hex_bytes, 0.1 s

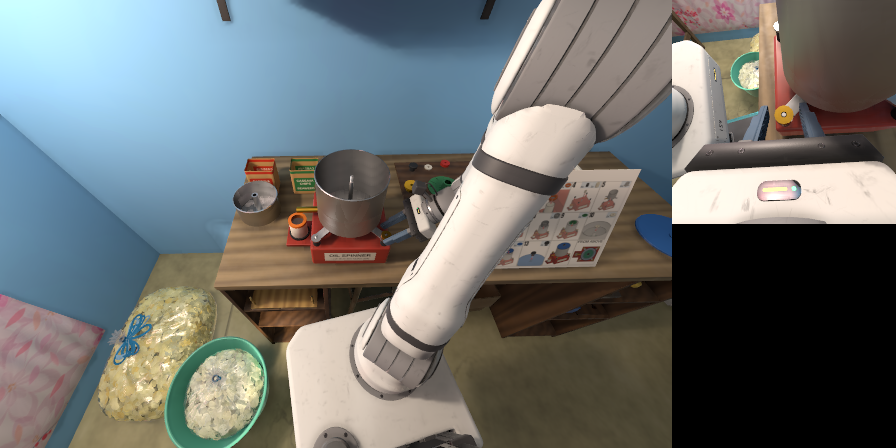R 139 539 377, -72 69 -2, -3 0 100, 43. Base. Camera 689, 0 80 60, 100 0 0

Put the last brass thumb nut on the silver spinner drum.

82582F75F8587F47AE9B9800800800
